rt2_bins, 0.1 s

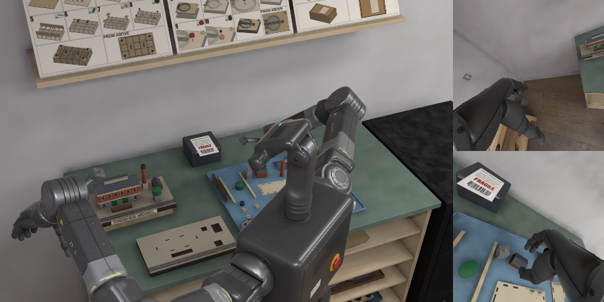R 424 -588 70, 0 1 -100, 66 -75 0, 40, tips 15 20 124, 23 74 125, 6 75 125, -10 41 65, -21 39 59. L 381 394 502, 0 0 -100, -100 0 0, 96, tips 15 12 123, 21 -106 124, 4 -106 125, -13 -107 122, -28 -104 102. Base. Camera -453 952 1454, 45 -66 -60, -82 -57 1

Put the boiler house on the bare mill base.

0 128 128 128 128 128 128 139 129 129 128 128 128 128 128 128 128 128 128 128 128 128 128 128 128 128 128 128 128 0 128 128 128 128 128 128 128 128 128 128 128 128 128 128 128 128 128 128
